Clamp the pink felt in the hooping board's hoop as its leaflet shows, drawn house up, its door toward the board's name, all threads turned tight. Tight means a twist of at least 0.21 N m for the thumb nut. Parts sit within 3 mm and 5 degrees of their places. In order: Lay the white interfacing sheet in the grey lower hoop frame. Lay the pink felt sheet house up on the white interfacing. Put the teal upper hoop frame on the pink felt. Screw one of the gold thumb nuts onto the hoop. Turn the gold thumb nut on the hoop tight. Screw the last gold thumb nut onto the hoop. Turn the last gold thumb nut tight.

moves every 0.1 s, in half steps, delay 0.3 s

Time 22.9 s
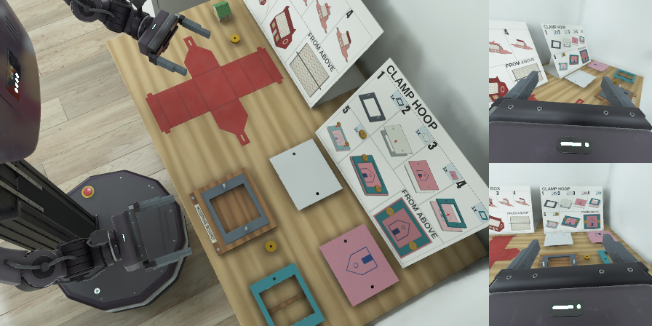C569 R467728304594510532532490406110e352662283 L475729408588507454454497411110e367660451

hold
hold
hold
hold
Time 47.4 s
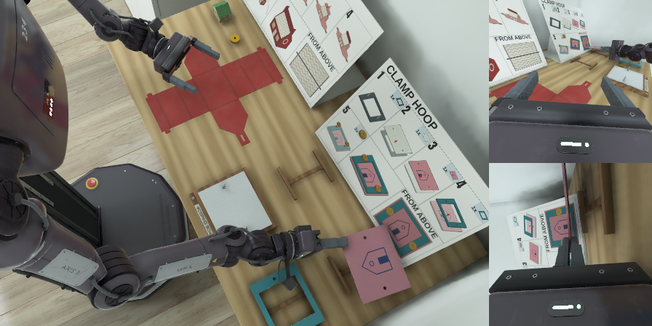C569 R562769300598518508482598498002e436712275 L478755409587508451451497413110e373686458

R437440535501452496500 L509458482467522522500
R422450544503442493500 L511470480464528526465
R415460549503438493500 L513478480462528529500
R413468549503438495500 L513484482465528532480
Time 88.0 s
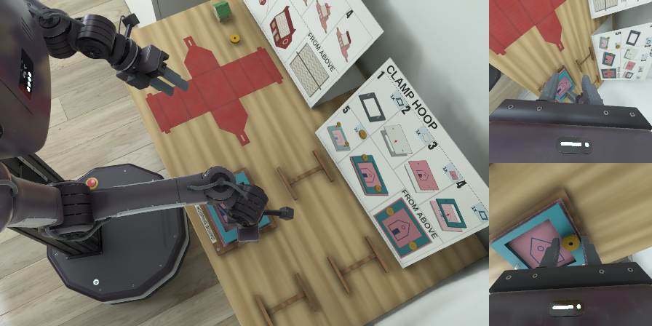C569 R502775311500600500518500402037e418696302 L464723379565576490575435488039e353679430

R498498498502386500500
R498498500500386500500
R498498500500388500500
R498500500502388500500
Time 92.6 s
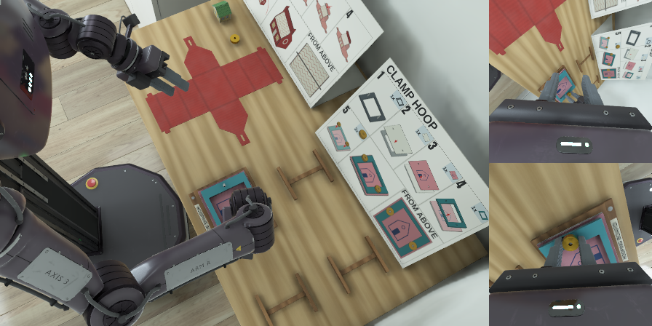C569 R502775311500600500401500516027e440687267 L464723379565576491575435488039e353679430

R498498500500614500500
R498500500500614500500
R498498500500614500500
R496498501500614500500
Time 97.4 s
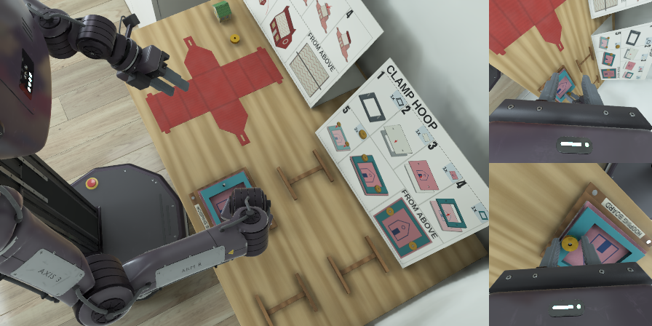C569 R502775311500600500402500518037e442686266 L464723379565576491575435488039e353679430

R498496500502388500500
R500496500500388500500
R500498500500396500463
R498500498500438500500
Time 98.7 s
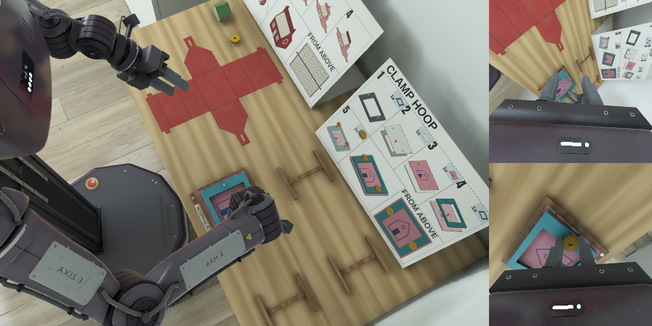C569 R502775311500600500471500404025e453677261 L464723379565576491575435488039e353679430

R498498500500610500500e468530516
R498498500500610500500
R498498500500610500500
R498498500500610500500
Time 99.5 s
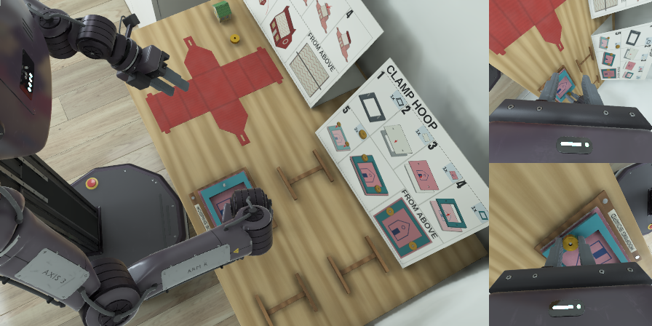C569 R502775311500600500406500535025e440688267 L464723379565576491575435488039e353679430

R498498500500610500500
R498498500500610500500
R498498500500610500500
R498498500500610500500
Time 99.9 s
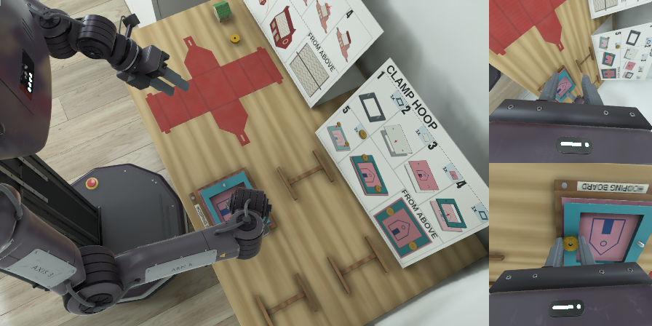C569 R502775311500600500464500593025e431693274 L464723379565576491575435488039e353679430

R498498500500610500500
R498498500500610500500
R498498500500610500500
R498498500500608500500
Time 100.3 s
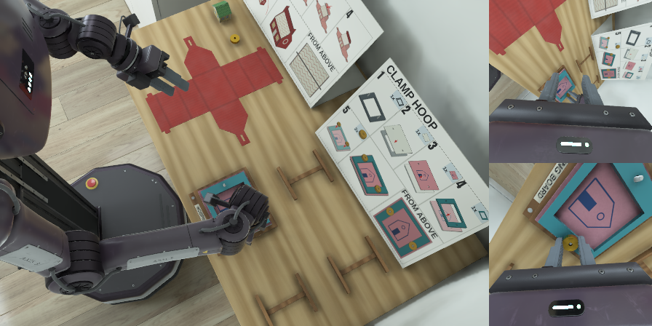C569 R502775311500600500547500588025e423696281 L464723379565576491575435488039e353679430

R498498500500608500500
R498498500500610500500
R498498500500610500500
R498498500500610500500
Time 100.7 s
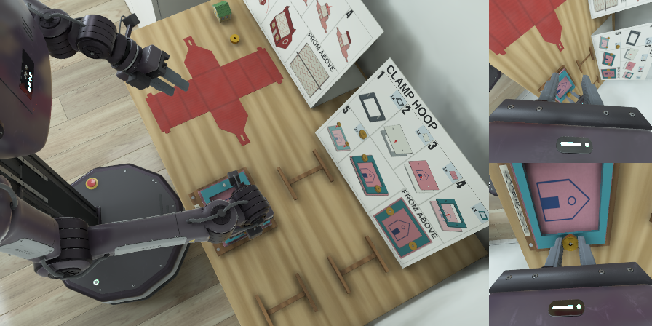C569 R502775311500600500594500534025e418697286 L464723379565576491575435488039e353679430

R498498500500602500500
R498500500500564500500
R498500500500526500500
hold
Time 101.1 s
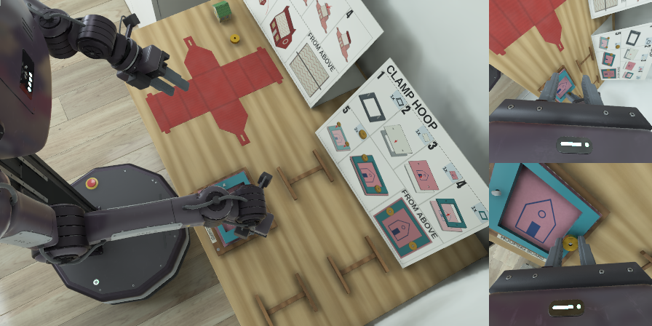C569 R502775311500600500584500446027e416698294 L464723379565576491575435488039e353679430

hold
R498498500500500500513
hold
hold
hold
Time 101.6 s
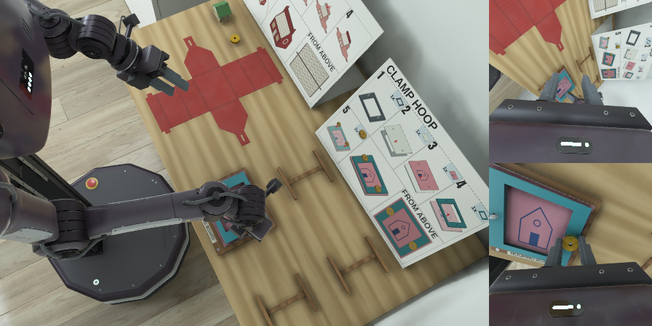C569 R502775311500600500578500437027e416698295 L464723379565576491575435488039e353679430

hold
hold
Re502500487
hold
Re503500481
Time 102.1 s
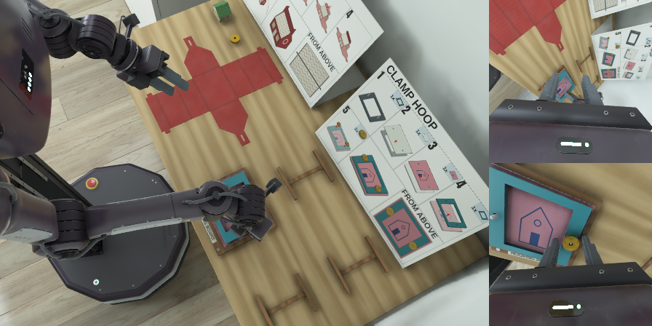C569 R502775311500600500578500437040e416697295 L464723379565576491575435488039e353679430

hold
Re505500481
R498496500
R500484498
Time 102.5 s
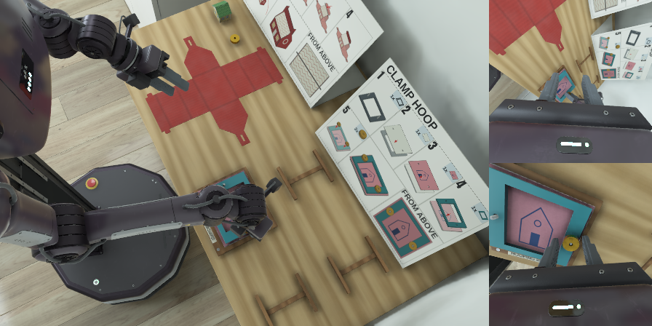C569 R502775311500600500578500437040e416698292 L464723379565576491575435488039e353679430

R500474500
R500466498
R505458493501500496500
R525442479506500487500
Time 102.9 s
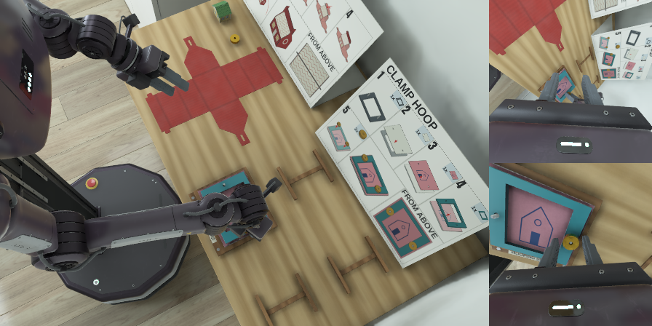C569 R502773311500600500578500437040e416698290 L464723379565576491575435488039e353679430

R545428466512500476500
R565428450517500467500e491500520
R577436440520500460500
R585442437521500458500
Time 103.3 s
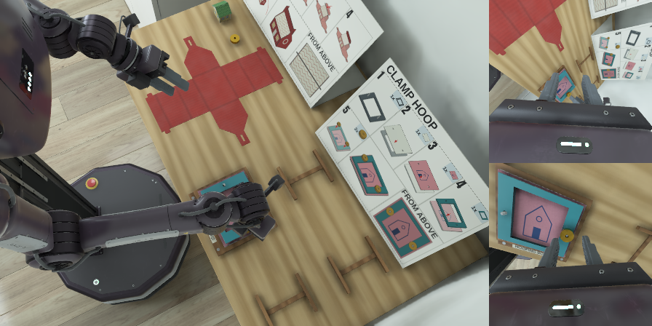C569 R506762308507600503578497437040e413698291 L464723379565576490575435488039e353679430

R586448434521500456500e536492547
R584452435519502456500e550492522
R578456436519502458500e558490506
R564464446516500465500e554490497
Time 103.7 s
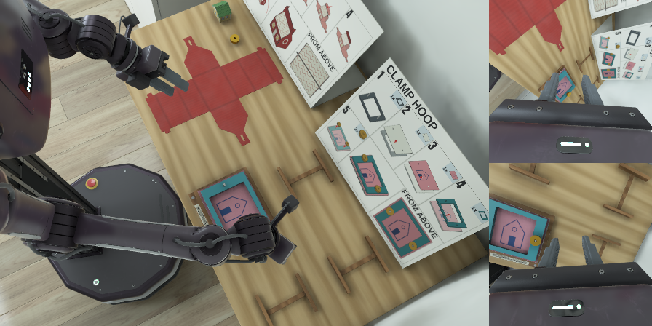C569 R524748295536591518575483436040e417697300 L464723379565576491575435488039e353679430

R544472462514500473500e541492491
R523484478507500485500e523496492
hold
hold
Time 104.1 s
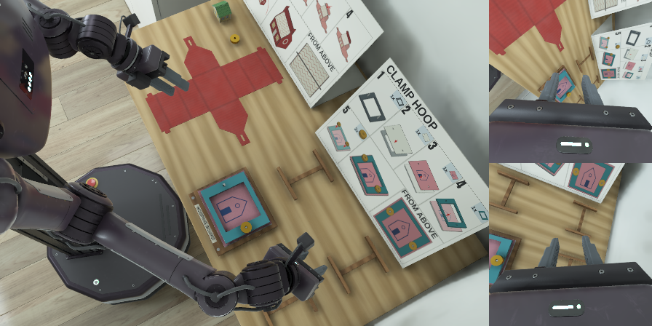C569 R540740283560574529568472432040e428695300 L464723379565576491575435488039e353679430

hold
L514510532496490503500
R498498500 L529524564492476503503
L542532588487468498500e492498491
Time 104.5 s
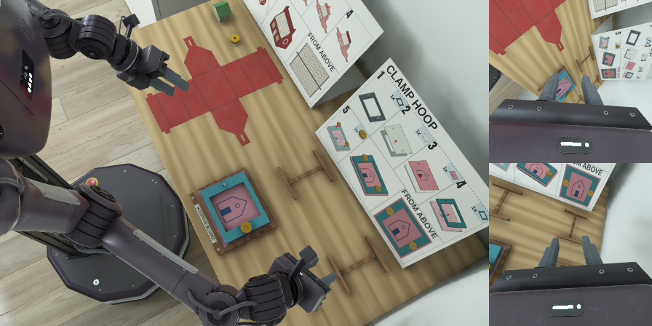C569 R542738281564571531567470432040e429695300 L464723379565576491575435488039e353679430

L548536601486464492500e493502483
L547540606486462490500e503510483
L546540604486462490500e515520481
L548542603487462496500
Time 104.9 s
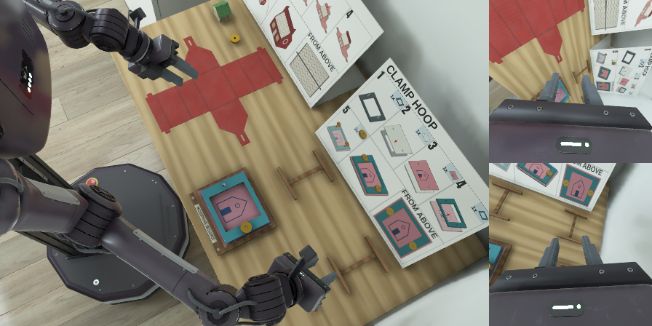C569 R542738281563571531567470432040e429694300 L472729394566575498575434507040e352679429

L546544602486462502504
L544550600484464511500
L541556598483464519500
L537560595483464529500e598548469
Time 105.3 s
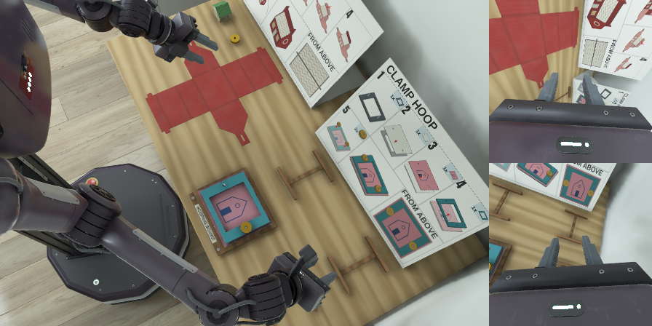C569 R541738281564571531567470432040e429695300 L483738417568573510566433534047e358684425

L529562588480464538500
L523562575477468543500
L519562564478472546500
L513564551478478546500
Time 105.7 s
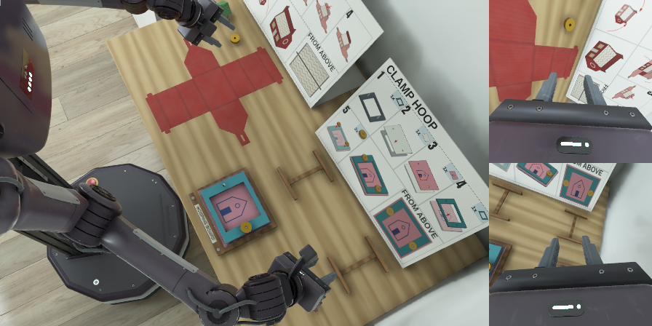C569 R542738281563571531567470432040e429695300 L492752439550585516563451561046e379694419

L509564541479482544500
L504562526484486535500
L499554516490490524500
L495532507496496511500
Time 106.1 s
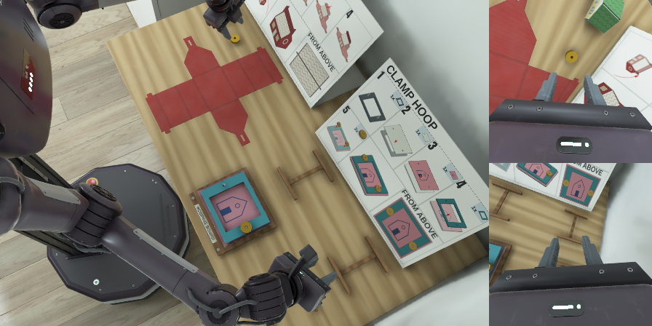C569 R542738281563571531567470432040e429695300 L496767453516599506560485579046e409694419

hold
L496498499
hold
L498500498
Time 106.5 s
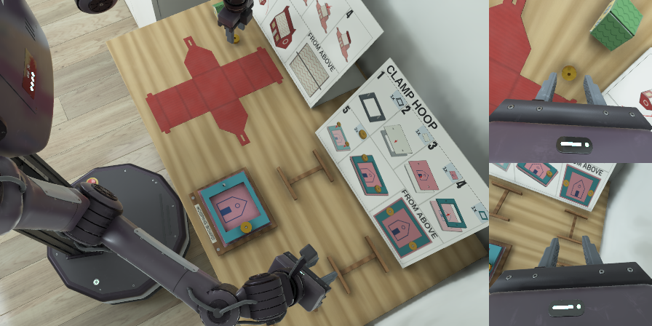C569 R542738281563571531567470432040e429695300 L497776456500600499556500583046e419690423

L498508498500500502500
L498520498
L496524499500498500500
L494522499
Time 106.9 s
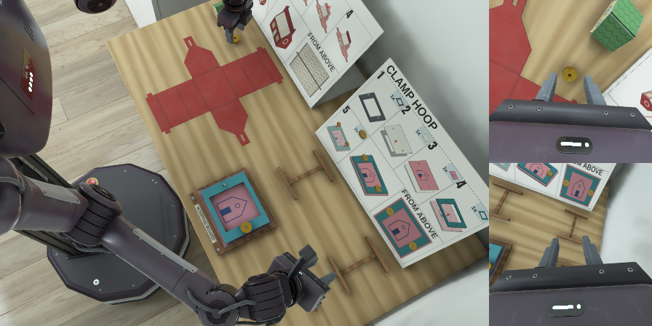C569 R542738281563571531567470432040e429695300 L496777456500600500557500582046e419690423

L496512499
L498502498
hold
L500498498500500500460
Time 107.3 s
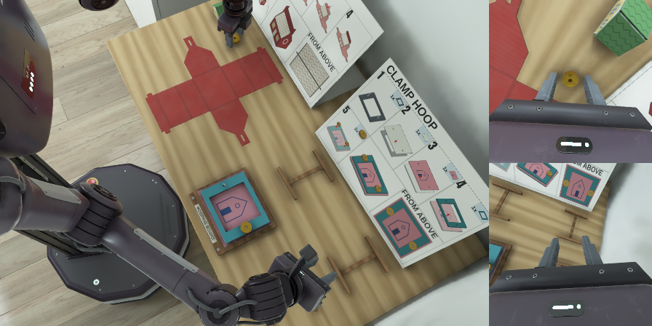C569 R542738281563571531567470432040e429695300 L496782456499600500556501583046e421689424

L498498498500500500460
L498498498500500500460
hold
L498498498500500500465
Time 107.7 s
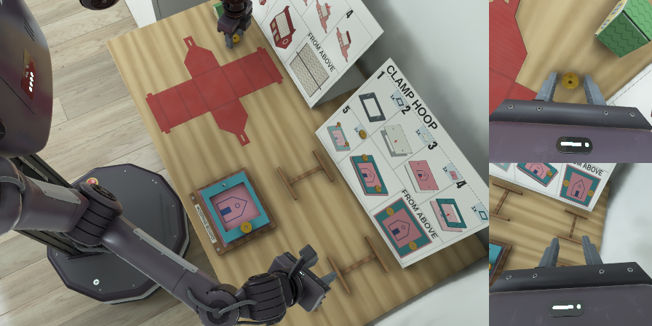C569 R542738281563571531567470432040e429695300 L496782455500600500556501583046e421688424

hold
hold
hold
hold
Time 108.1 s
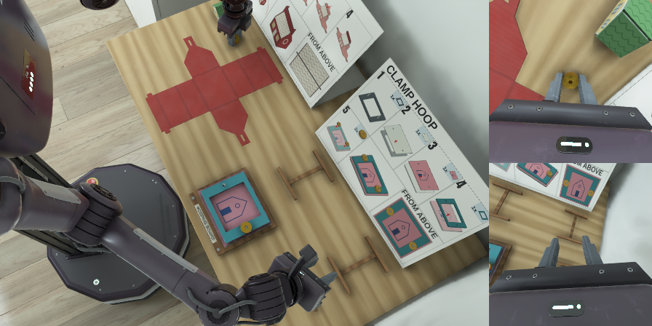C569 R542738281563571531567470432040e429695300 L496782455499600500556501583027e421688424

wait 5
L497496496
hold
hold
hold
hold
L500498500e506490511
Le511484527
Le512480534
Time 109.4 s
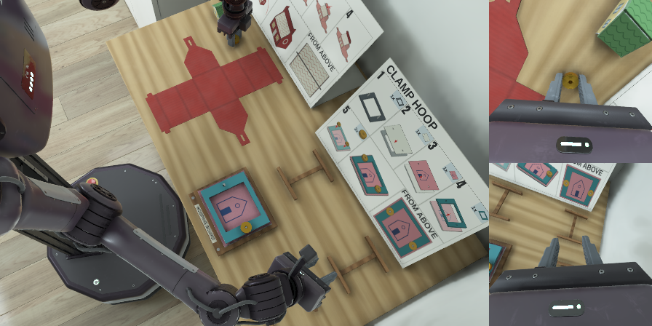C569 R542738281563571531567470432040e429695300 L496782455499600500556501583027e421689424

Le516476532
Le523468541
L496498501500500500500e522470535
Le522474525
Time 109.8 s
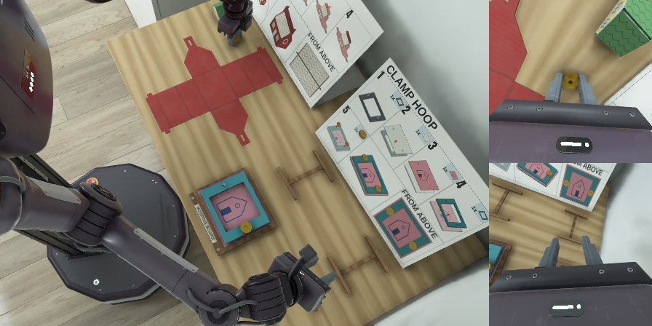C569 R542738281563571531567470432040e429695300 L496782455500600500556500583027e423686430

Le524472520
Le525472518
Le527472514
Le528472511
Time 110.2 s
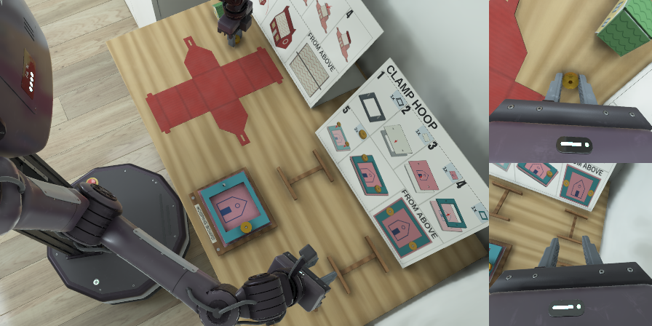C569 R542738281563571531567470432040e429695300 L496782455500600500556500583027e427680436

Le528474507
Le527476503
Le527476502
Le524478498
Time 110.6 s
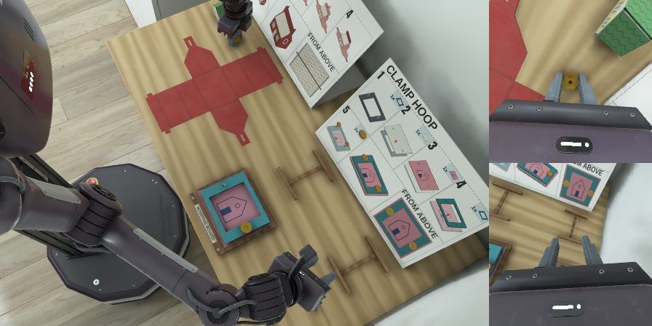C569 R542738281563571531567470432040e429695300 L496782455500600500556500583027e431675439

Le524480496
L496496499e520484497
Le511492496
hold
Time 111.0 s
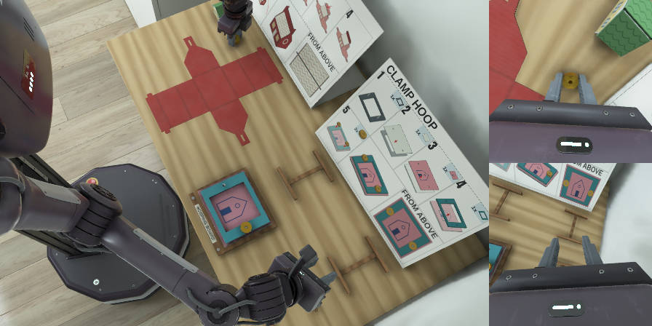C569 R542738281564571531567470432040e429695300 L496782455500600500556500583027e436671440

hold
L495478472500488498500
L492458444500474498500
L490452419500462500500
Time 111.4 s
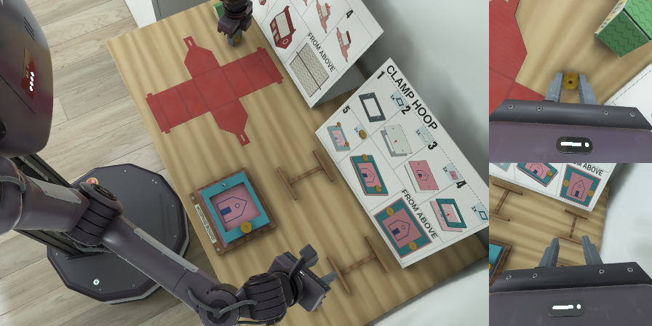C569 R542738281563571531567470432040e429695300 L496782455499600500556500583027e436670441

L488458395500450500500
L490466382500444500500
L492472380498444500500e496526474
L492478380498442500500e504526465
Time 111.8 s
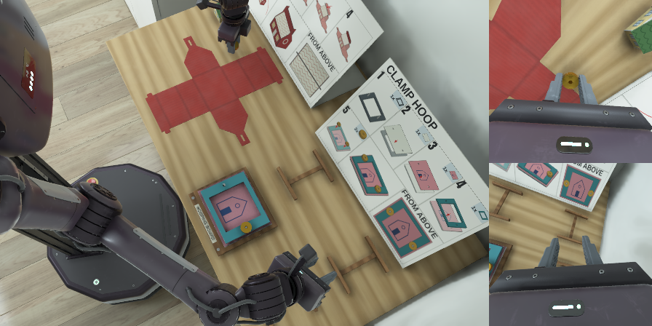C569 R541738281564571531566470432040e429695300 L494773439501600500530499595027e426673446

L490480380500442500500
L488482380500442500500
L488486380498442500500
L490488380498442500500
